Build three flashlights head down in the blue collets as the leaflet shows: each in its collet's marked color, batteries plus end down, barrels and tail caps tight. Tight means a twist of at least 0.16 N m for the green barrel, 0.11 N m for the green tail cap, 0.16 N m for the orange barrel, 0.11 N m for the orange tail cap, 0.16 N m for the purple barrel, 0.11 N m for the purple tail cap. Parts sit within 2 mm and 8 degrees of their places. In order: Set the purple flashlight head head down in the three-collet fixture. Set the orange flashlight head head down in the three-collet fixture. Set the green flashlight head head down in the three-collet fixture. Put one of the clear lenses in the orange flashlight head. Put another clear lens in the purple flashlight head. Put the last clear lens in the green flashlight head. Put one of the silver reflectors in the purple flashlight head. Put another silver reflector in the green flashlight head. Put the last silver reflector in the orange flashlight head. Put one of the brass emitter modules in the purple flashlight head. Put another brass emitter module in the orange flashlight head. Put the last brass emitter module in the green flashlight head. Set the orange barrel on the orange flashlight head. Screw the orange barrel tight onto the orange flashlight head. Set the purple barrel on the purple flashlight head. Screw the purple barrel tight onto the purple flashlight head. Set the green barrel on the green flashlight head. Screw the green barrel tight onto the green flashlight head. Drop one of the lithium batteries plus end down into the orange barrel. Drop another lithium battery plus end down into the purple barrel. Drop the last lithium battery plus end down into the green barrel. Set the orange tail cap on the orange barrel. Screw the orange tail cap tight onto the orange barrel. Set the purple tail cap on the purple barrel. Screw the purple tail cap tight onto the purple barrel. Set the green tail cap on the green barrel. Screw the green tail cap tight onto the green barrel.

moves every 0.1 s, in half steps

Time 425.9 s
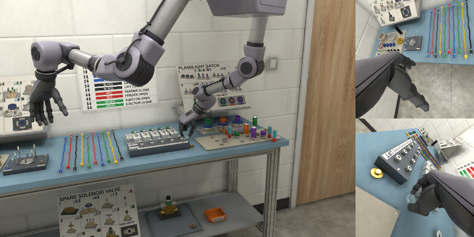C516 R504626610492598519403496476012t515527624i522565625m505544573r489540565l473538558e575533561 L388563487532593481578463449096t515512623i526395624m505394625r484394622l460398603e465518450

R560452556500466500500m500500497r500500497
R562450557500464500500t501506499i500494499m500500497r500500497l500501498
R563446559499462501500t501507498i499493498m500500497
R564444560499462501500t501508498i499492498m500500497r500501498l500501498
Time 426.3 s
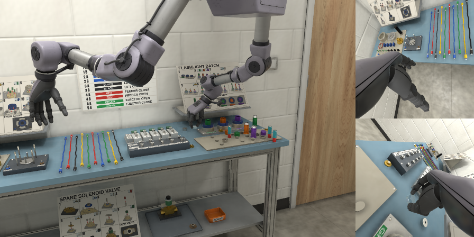C516 R517615622487598516413497450012t515527624i522565626m505544569r489540561l473538555e587530573 L388563487532593481578463449096t515512623i526395624m505394625r484394622l460398603e465518450

R562452557499462501500m500500497r500501498l500501498
R562464557500462500500t501509498i499491497m500500497r500501497l500501498
R559478557500462500500t502509498m500500497l500501498
R553492551499466499500m500501498r500501498l500501498
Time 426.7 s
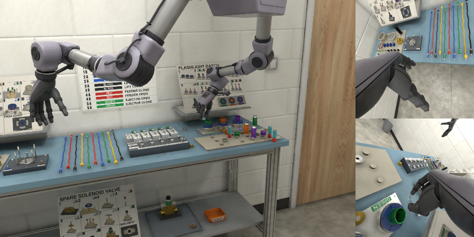C516 R528607632483598513427496431012t514528624i522564625m505544565r488541558l472539553e592525587 L388563487532593481578463449096t515512623i526395624m505394625r484394622l460398603e465518450

R538506538499476499500t502508498i499493498m500501498
R523514522500486500500t502509498i499492498r500501499
R511512509500494500500t502508498i500493498
Rt502505499i500495499m500500501r500500501l500499501 L500500500
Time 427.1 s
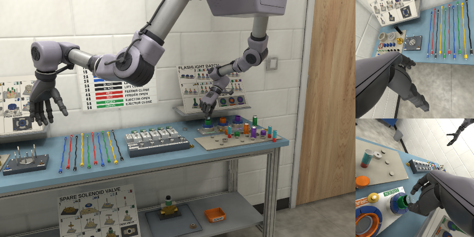C516 R535609639481598510439496421012t514528624i522565625m505545563r488543556l472540551e587522594 L388563487532593481578463449096t515512623i526395624m505394625r484394622l460398603e465518450

Rm500499503r500499502l500499502
Rm500499503r500499503
Rm500499503l500499502
R500502500499500499500
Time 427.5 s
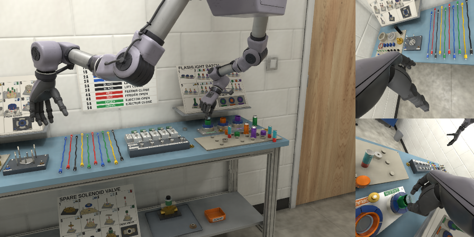C516 R535609639481598510439496421012t515527624i522565626m505544566r488542559l473539554e587521594 L388563487532593481578463449096t515512623i526395624m505394625r484394622l460398603e465518450

R501502501
R501504501499500499500
R503506500499500499500
R500506500t500504499m500500501r500500501
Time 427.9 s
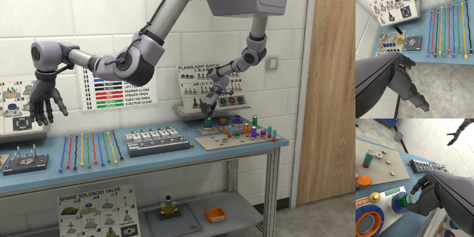C516 R536610639482598509439496421012t515527624i522565626m505543567r488542560l473538554e585521595 L388563487532593481578463449096t515512623i526395624m505394625r484394622l460398603e465518450

R500504500
R500508500
R500512500
hold
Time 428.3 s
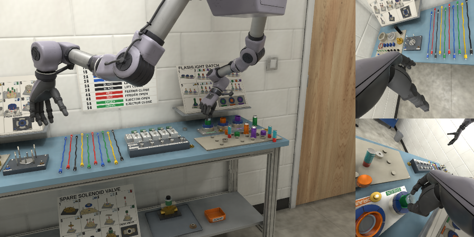C516 R536611639483598508439496421012t514527624i522565626m505543568r488542561l473538554e583521595 L388563487532593481578463449096t515512623i526395624m505394625r484394622l460398603e465518450

hold
hold
Rt501507499i499494498m500500499r500500499
Rt501505500i500495499
